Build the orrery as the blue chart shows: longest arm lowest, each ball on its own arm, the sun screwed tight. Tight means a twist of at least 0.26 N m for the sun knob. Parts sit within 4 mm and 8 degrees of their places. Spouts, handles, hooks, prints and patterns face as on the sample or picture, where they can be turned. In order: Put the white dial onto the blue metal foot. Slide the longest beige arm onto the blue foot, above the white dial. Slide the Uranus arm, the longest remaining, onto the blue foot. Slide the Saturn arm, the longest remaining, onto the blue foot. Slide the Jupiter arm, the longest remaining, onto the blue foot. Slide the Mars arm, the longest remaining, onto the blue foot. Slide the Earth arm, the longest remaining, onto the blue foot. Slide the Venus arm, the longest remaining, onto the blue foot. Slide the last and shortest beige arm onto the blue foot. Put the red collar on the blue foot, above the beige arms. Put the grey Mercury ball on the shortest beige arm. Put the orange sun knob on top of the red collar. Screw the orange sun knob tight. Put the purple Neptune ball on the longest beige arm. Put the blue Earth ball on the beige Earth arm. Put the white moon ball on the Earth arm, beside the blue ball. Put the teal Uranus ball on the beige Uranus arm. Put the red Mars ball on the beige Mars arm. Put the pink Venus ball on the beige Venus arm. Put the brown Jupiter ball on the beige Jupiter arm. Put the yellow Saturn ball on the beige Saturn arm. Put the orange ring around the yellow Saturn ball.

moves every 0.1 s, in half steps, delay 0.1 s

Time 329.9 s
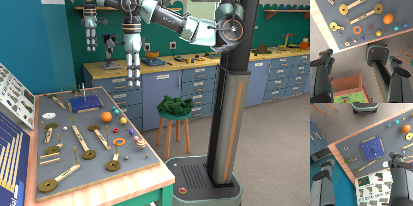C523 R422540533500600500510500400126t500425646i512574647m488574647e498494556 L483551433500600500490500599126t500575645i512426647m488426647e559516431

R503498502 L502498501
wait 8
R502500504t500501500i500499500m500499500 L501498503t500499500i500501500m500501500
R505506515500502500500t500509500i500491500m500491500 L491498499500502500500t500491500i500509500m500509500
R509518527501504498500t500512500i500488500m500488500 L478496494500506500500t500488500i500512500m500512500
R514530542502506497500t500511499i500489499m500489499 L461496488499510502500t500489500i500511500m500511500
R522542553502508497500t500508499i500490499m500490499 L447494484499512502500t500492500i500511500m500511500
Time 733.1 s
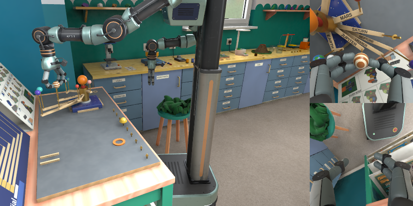C523 R496606598500600503492503400059t500461646i512538646m488538646e574532603 L385582491504600503473504404023t500521628i512479631m488483630e462515484

Lt500503500i500497500m500496500
Lt500504500i500496500m500496500
Lm500496500
Lm500496500
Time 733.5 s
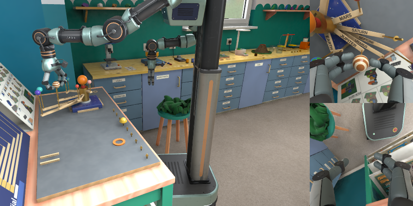C523 R496606598500600503492503400059t500461646i512538646m488538646e574532603 L386583491504600503473504404030t500525628i512476631m488479630e462515484

Lt500501501
Lm500497501
hold
L503490499
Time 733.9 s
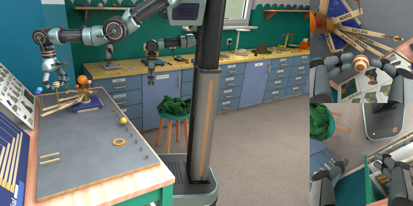C523 R496606598500600503492503400059t500461646i512538646m488538646e574532603 L385583491504600503473504404034t500526629i512475631m488475631e462515484

L503482499
L503476499
L503476499
L503474499
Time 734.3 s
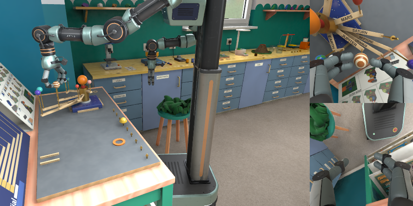C523 R496606598500600503492503400059t500461646i512538646m488538646e574532603 L386579491504600503473504404034t500526629i512475631m488474631e463516484

L505470499499500502500
L514456492498500503500
L528448482495500504500
L552464461495498504500
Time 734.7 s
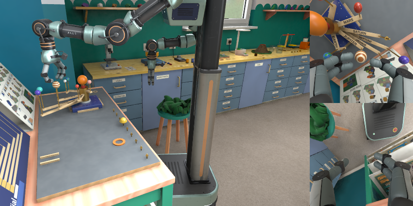C523 R496606598500600503492503400059t500461646i512538646m488538646e574532603 L388571489502600502473502404034t500526629i512475631m488474631e466520485

L574488444t500502500i500498499m500499500
L584516436499498502500
L586530433
L587538438i500499500
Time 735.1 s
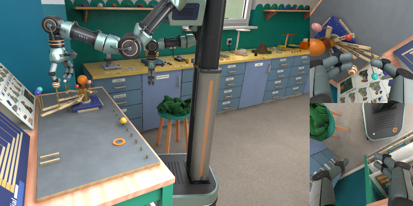C523 R496606598500600503492503400059t500461646i512538646m488538646e574532603 L401571479500600501474500403037t500528629i512474630m488474631e476532481

L592538441
L594538450
L596538453498498499500
L599538460
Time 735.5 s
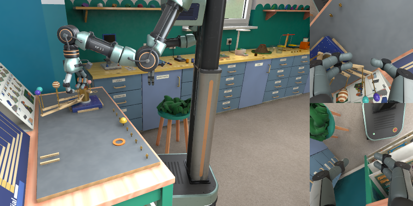C523 R496606598500600503492503400059t500461646i512538646m488538646e574532603 L420579468500600500475500403038t500528629i512473630m488474631e493543473

L601538465
L602540471
L603538476500498500500
L608538481
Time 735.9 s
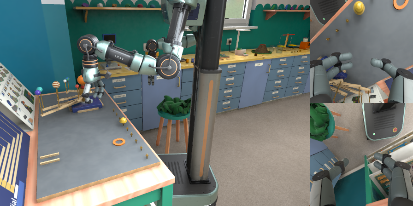C523 R496606598500600503492503400059t500461646i512538646m488538646e574532603 L440588461500600500475500403038t500528629i512473630m488474631e514549464

L603536485
L596534488
L583530490
L560520494
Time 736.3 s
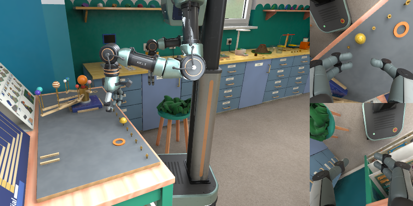C523 R496606597500600503492503400059t500461646i512538646m488538646e574532603 L461595458499600500476500403038t500528629i512473630m488474631e537548455

L534512498
L515508498
L505508499
hold
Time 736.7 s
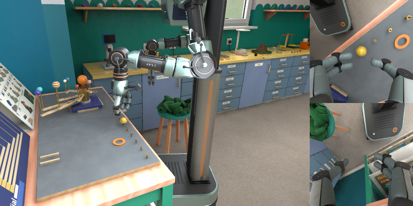C523 R496606597500600503492503400059t500461646i512538646m488538646e574532603 L467598457500600500476500403038t500528629i512473630m488474631e546546452

L500502500500498500500
hold
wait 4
L499498502
hold
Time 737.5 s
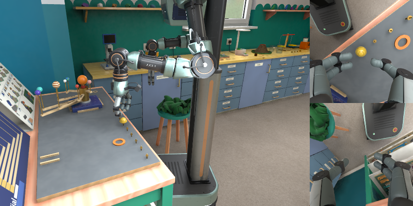C523 R496606597500600503492503400059t500461646i512538646m488538646e574532603 L467598457500600500477500403038t500528629i512473630m488474631e546546452

hold
hold
L502508501
L502516501
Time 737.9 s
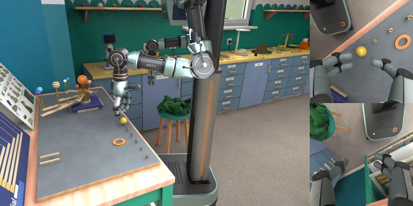C523 R496606597500600503492503400059t500461646i512538646m488538646e574532603 L467598457500600500477500403038t500528629i512473630m488474631e546546452

L502530501
L502538501
L502540501
L502532501
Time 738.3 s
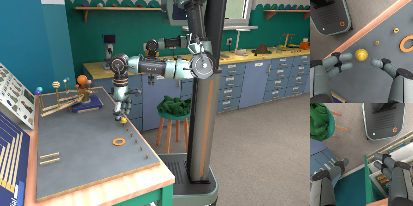C523 R496606597500600503492503400059t500461646i512538646m488538646e574532603 L467605457500600500477500403038t500528629i512473630m488474631e546546454

L500520500
L500512500
L500506500
hold
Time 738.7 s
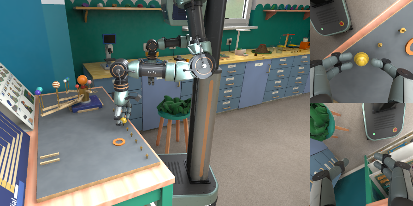C523 R496606597500600503492503400059t500461646i512538646m488538646e574532603 L467609457500600500477500403038t500528629i512473630m488474631e546547456

hold
Lt500495500i500504500m500504500
Lt500489500i500511500m500511500
Lt500498500i500501500m500502500
Lt500500501i500502500m500502500
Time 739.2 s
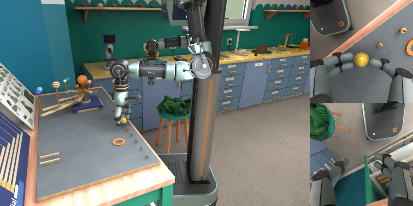C523 R496606597500600503492503400059t500461646i512538646m488538646e574532603 L467609457500600500477500403026t500522629i512479631m488479631e546547456

Lt500503500m500501500
Lt500500499i500503499m500504499
Lt500497498i500505499m500505498
Lt500494500i500505500m500504500
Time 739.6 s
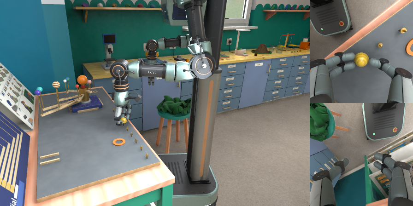C523 R496606598500600503492503400059t500461646i512538646m488538646e574532603 L467609457500600500477500403027t500524629i512480630m488481630e547547456

Lt500499500i500499500m500500501
Lt500498500i500501500m500501500
Lt500498499i500501499m500502499
hold
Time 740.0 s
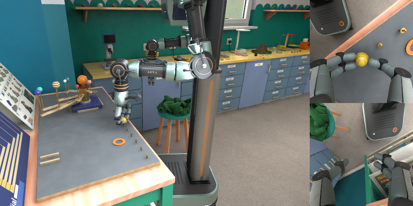C523 R496606598500600503492503400059t500461646i512538646m488538646e574532603 L467609457499600500477500403024t500522629i512480630m488482631e547547456

Lt500496499i500503499m500503499
hold
hold
hold
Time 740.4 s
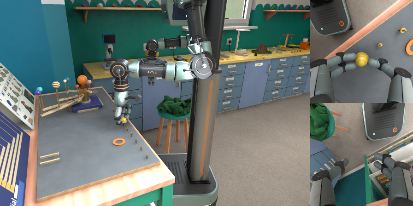C523 R496606598500600503492503400059t500461646i512538646m488538646e574532603 L467609457500600500477500403023t500522629i512481630m488483630e546547456

L500492500
L500482500
L497476501
L493472503
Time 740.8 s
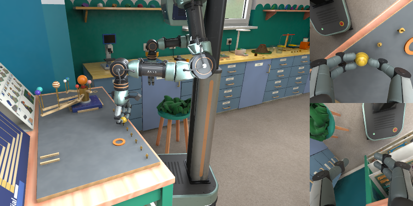C523 R496606598500600503492503400059t500461646i512538646m488538646e574532603 L467608457500600500477500403023t500522630i512481630m488483630e546547456

L475464506
L457458509
L443460512
L442466514
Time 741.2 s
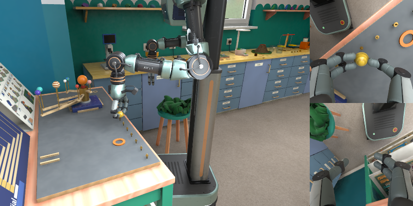C523 R497606597499600503492503400059t500461646i512538646m488538646e574532603 L463601458499600500477500403023t500522630i512481630m488483630e542548456

L454474510
L465480507
L463480508
L446474512
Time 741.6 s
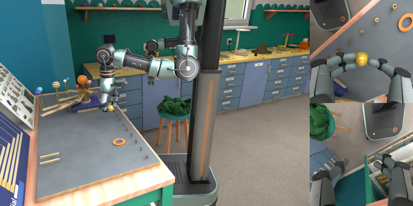C523 R496606598500600503492503400059t500461646i512538646m488538646e574532603 L453595460500600500477500403023t500522630i512481630m488483630e531550460

L426462518
L409454519
L399450523
L399450523
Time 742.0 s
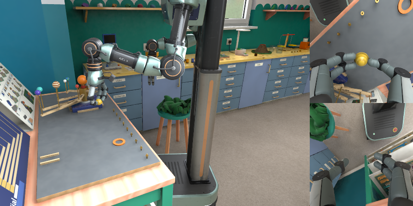C523 R496606598500600503492503400059t500461646i512538646m488538646e574532603 L438589463500600500477500403023t500522630i512481630m488483630e515550466

L402450522
L399448523
L402450522
L400450521
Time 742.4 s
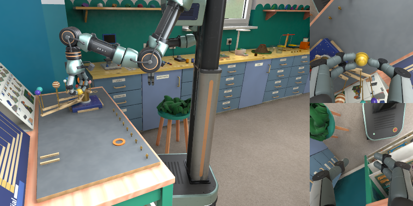C523 R496606598500600503492503400059t500461646i512538646m488538646e574532603 L417579468500600500477500403023t500522630i512481630m488483630e493543472

L411454518
L421458518
L445468513
L467480508
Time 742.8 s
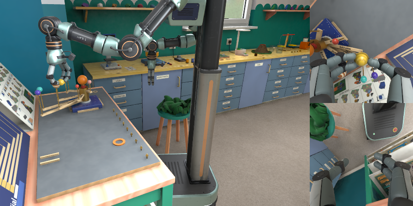C523 R496606598500600503492503400059t500461646i512538646m488538646e574532603 L398570472500600500477500403023t500522630i512481630m488483630e475531475

L486494503
L497502501
hold
hold
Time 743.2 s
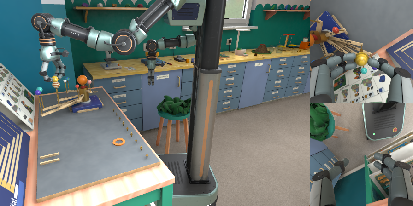C523 R496606598500600503492503400059t500461646i512538646m488538646e574532603 L394568473500600500477500403023t500522630i512481630m488483630e471527476

hold
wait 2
L504498498t500496498i500502500
hold
hold
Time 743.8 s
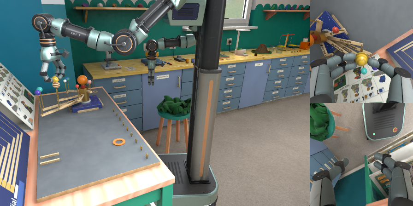C523 R496606598500600503492503400059t500461646i512538646m488538646e574532603 L394568473500600500477500403023t500522630i512481630m488483630e471527476

hold
L503508499
L501518498
L501528498
